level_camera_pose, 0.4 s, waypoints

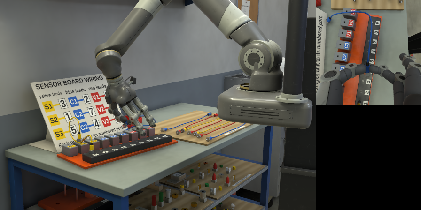R -111 381 1525, 23 93 28, 77 0 -64, 5, tips 0 -17 158, 30 95 176, 0 11 160, -30 95 176. Base. Camera 506, 0 20 98, 100 -1 0
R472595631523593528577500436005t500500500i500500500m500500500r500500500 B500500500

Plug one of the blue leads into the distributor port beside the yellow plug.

R463601626543570557580500440000t500509495i500501500m500485492r500501500
